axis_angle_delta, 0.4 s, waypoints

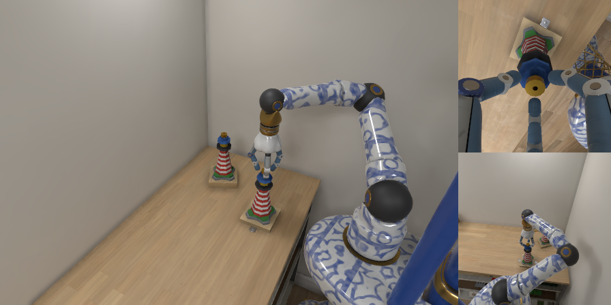R 432 29 226, 0 0 -100, -99 -13 0, 40, tips 0 -28 146, 24 14 146, -24 14 146. Base. Camera -1 739 843, 53 -64 -56, -76 -65 2

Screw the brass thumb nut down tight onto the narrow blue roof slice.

position: 0.0 0.0 0.0; rotation: 0.01 0.00 -1.00 3.2; gripper: 1.7; thumb: 0.0 1.2 0.0; index: -1.1 -0.7 0.0; middle: 1.0 -0.6 0.0
